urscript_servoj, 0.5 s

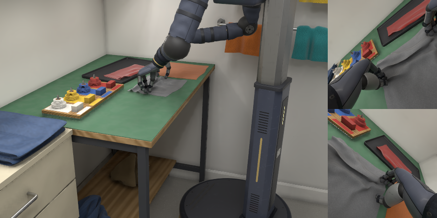R joints 5 13 -36 85 -4 -49 30, 471 -87 18, 0 0 -100, 98 20 0, 36, tips 16 26 123, 21 76 125, 4 78 125, -12 77 122, -28 79 109. L joints 10 26 -59 94 -15 -67 78, 416 118 20, 0 0 -100, -98 -20 0, 0, tips 15 -39 126, 21 -53 126, 4 -51 127, -13 -47 122, -28 -48 110. Torso joints 896. Base. Camera -512 1481 596, 49 -79 -38, -85 -53 0
servoj([0.0895, 0.2251, -0.6236, 1.4888, -0.0711, -0.8486, 0.5217]) # right
rq_move(158) # right
set_thumb([0.016, 0.026, 0.123]) # right
set_index([0.021, 0.076, 0.125]) # right
set_middle([0.004, 0.078, 0.125]) # right
set_ring([-0.012, 0.077, 0.122]) # right
set_little([-0.028, 0.079, 0.109]) # right
servoj([0.1751, 0.4486, -1.0296, 1.6469, -0.2595, -1.1635, 1.3660]) # left
rq_move(255) # left
set_thumb([0.015, -0.039, 0.126]) # left
set_index([0.021, -0.053, 0.126]) # left
set_middle([0.004, -0.051, 0.127]) # left
set_ring([-0.013, -0.047, 0.122]) # left
set_little([-0.028, -0.048, 0.110]) # left
set_torso([0.896])
set_base([0.000, 0.000, 0.0000])

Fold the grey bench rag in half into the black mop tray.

servoj([0.0437, 0.2505, -0.6183, 1.5747, -0.0786, -0.8834, 0.5257]) # right
rq_move(131) # right
set_thumb([0.015, 0.017, 0.124]) # right
set_index([0.021, 0.077, 0.125]) # right
set_middle([0.004, 0.077, 0.125]) # right
set_ring([-0.013, 0.078, 0.122]) # right
set_little([-0.028, 0.080, 0.109]) # right
servoj([0.1753, 0.4479, -1.0299, 1.6429, -0.2600, -1.1607, 1.3670]) # left
set_thumb([0.016, -0.061, 0.118]) # left
set_index([0.020, -0.040, 0.121]) # left
set_middle([0.005, -0.043, 0.123]) # left
set_little([-0.027, -0.048, 0.110]) # left
set_base([0.000, 0.000, 0.0003])
